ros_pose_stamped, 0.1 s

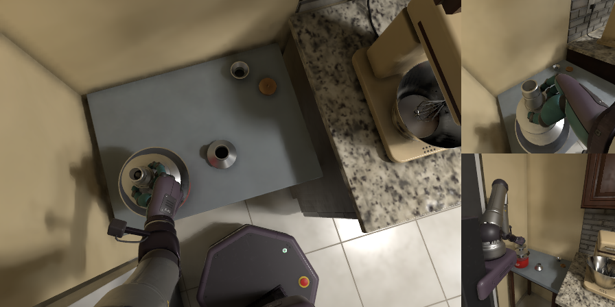R 513 64 1033, 64 30 -71, 43 -90 0, 30, tips 16 16 124, 15 77 125, 6 45 63, -10 43 56, -22 42 50. Base. Camera 345 -60 1803, 15 -9 -98, -52 -85 0
pose: {position: {x: 0.5129, y: 0.0642, z: 1.0332}, orientation: {x: -0.901, y: -0.202, z: -0.374, w: 0.083}}
gripper: {position: 0.0303}
thumb: {thumb_x: 0.0155, thumb_y: 0.0159, thumb_z: 0.1243}
index: {index_x: 0.0154, index_y: 0.0771, index_z: 0.1254}
middle: {middle_x: 0.0062, middle_y: 0.0453, middle_z: 0.0625}
ring: {ring_x: -0.0103, ring_y: 0.0431, ring_z: 0.0555}
little: {little_x: -0.0220, little_y: 0.0420, little_z: 0.0504}
base: {forward: 0.0000, left: 0.0000, turn_left: 0.000}

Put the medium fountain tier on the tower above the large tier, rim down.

pose: {position: {x: 0.5125, y: 0.0638, z: 1.0256}, orientation: {x: -0.902, y: -0.201, z: -0.374, w: 0.083}}
gripper: {position: 0.0153}
thumb: {thumb_x: 0.0171, thumb_y: 0.0328, thumb_z: 0.1213}
index: {index_x: 0.0173, index_y: 0.0601, index_z: 0.1223}
middle: {middle_x: 0.0062, middle_y: 0.0453, middle_z: 0.0624}
ring: {ring_x: -0.0106, ring_y: 0.0434, ring_z: 0.0554}
little: {little_x: -0.0215, little_y: 0.0420, little_z: 0.0503}
base: {forward: -0.0001, left: 0.0000, turn_left: 0.000}
